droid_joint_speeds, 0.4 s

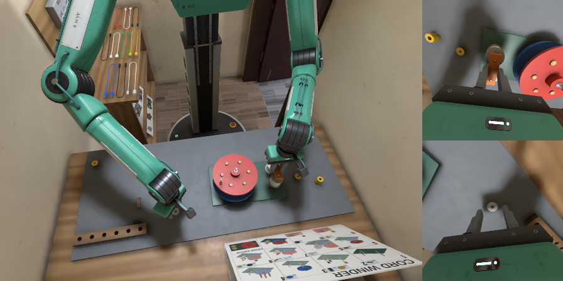R joints 48 33 -80 69 -119 66 -9, 606 -261 47, 0 0 -100, 73 -68 0, 47. L joints 26 12 -37 83 24 -97 27, 570 123 117, 0 1 -100, -13 -99 0, 23. Torso joints 846. Base. Camera 878 -198 851, -54 14 -83, 24 97 0

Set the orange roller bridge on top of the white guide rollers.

[0.00, 0.00, 0.00, 0.00, 0.00, 0.00, 0.00, 0.58, -0.01, -0.01, -0.01, -0.06, -0.01, 0.05, -0.01, 0.70, 0.000, 0.000, 0.000, 0.000]
